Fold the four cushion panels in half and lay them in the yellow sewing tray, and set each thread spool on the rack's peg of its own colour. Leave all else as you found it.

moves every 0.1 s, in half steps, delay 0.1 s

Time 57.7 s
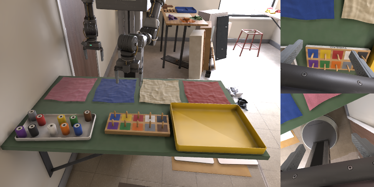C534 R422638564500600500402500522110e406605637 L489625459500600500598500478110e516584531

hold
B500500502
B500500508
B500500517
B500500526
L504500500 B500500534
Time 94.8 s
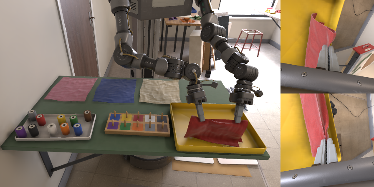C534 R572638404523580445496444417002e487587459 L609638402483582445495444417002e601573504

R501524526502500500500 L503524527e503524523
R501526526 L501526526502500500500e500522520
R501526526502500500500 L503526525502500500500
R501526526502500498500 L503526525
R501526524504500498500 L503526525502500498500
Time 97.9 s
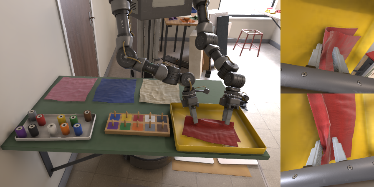C534 R573660425523584451495451413025e488593468 L610659422483586451494450414026e601588520

R502480520502502500500 L499480522
R502468531504502498500 L500468532506500501500e490526533
R504458535506502499506 L502458536508500501505e496522530
R504452535510500499500 L502452534510500499500e495514522
R504454531512500499500 L502456531512500499500e496508514
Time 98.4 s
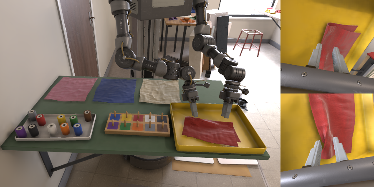C534 R574654430523585453494453412028e486595469 L610653428484588455494453412026e599592526

R502472518 L502472518e511502505
R499490506504500500500 L501490508504500500500e526498501
Le534496498
R502496502502500500506 L500498500502500500506e535494496
R503478512506500499500 L501480510506500501500e521494494
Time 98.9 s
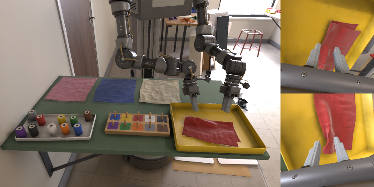C534 R574648434523588458494459409031e486597474 L610648432484590460494458409037e602593528

R504460521510500499509 L502458518510500499503
R500456520510500499500 L502454520512500499500
R498464514508500499500 L498464516510500499500
R499480506 L499482508
L500494502
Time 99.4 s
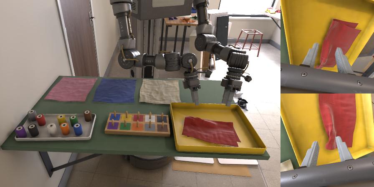C534 R574639438524591465494465406040e490600483 L610639436485593467494465406040e603591526

hold
hold
hold
R500504502 L500504500
R500518502e502518500 L500516500e500516498
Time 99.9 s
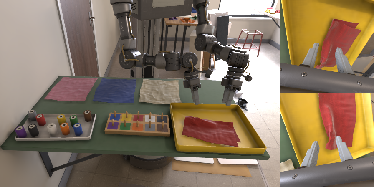C534 R575639438524591465494465406040e491601484 L611639436485593467494466406040e602591525

R500536500e502536500 L500534500e500534498
R500550500e502548500 L500550500e500548500
R500554500e500546498 L500554500e502548500
R500552500e500546498 L500552500e502546500
R500540500500500500500e504546502 L500542500e498544498
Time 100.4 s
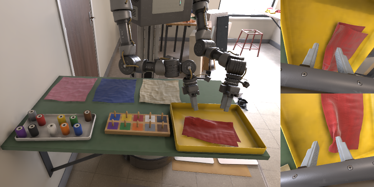C534 R575650438524591465494466406040e490609484 L611650436485593467494466406040e603600526

R500524500e505538505 L500524500e495534495
hold
L500500500
hold
hold
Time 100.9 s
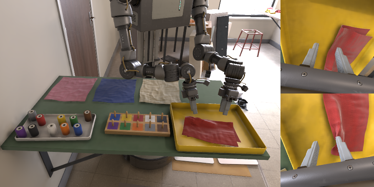C534 R575654438524591465494466406040e491616484 L611654436485593467494466406040e602606525

hold
R495498491506500503504 L503500490504500498503
R488496482512500503512 L508498481511500495505
R483496476516502504500 L514494471515498490500
R478494469517502506507 L514494469518498488508
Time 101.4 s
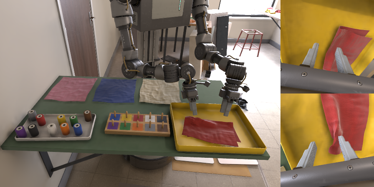C534 R574653436523592469494469405052e494616487 L611654434486594470494469405040e604604523

R476494467519502506500 L514492465520498488500
R476492469519502506504 L514492465520498488509
R479494473517502506500 L512492469516498488500
R485494478513500506500 L509494477511498491500
R492496487508500503500 L506494487507498495500
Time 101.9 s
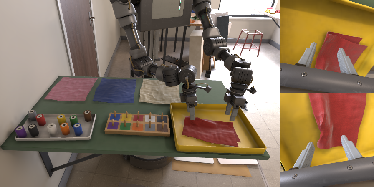C534 R568652428518597485494486401063e507614491 L615652425497599486493486401050e610591509

hold
hold
L500500502
hold
hold
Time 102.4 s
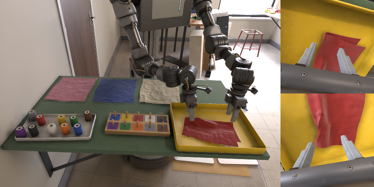C534 R567651427517598487494488401063e509613490 L615651424499599488494488401050e611587506

hold
Re489506505
hold
hold
Re490502499
hold
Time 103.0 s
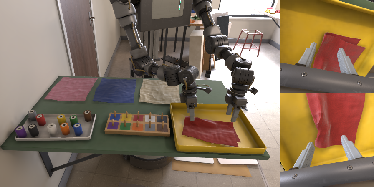C534 R567651427517598487494488401063e508614491 L616652424499599488494488401050e611587506

hold
Re495500493
R502500502502500500500 L500500500502500500500
R505502507508500499500 L502504496506500499500
R511504507512502499500 L503506494510500499500
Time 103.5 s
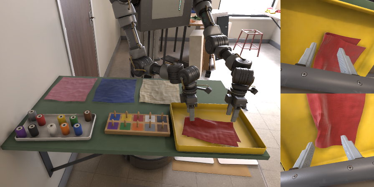C534 R567652427517598488494488401063e507614490 L616652424499599488494488401050e611587505

R513504508514502500500 L505508495512500499500
R513504508512500499500 L504506497510500499500
L502502498506500499500
hold
hold
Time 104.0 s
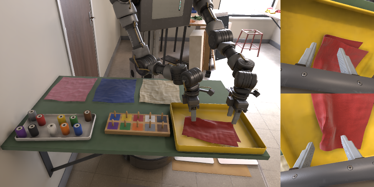C534 R570653429517598497494498400063e512612490 L616653423500600496494496400050e611577498

hold
hold
R500508500e500508498 L500508500e500508500
R500524500e500524500 L500524500e500524500
R500538500e500538500 L500540500e500538500
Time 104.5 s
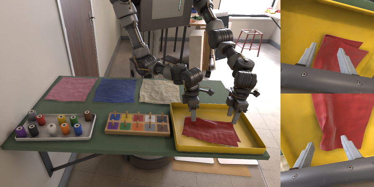C534 R570653429517598497494498400063e512612490 L616654423500600497494497400050e611577498

R500544500e500544500 L500546500e500544500
R500540500e500542498 L500540498e500544500
R500526500e500530500 L500526500e500530500
L500508500
hold
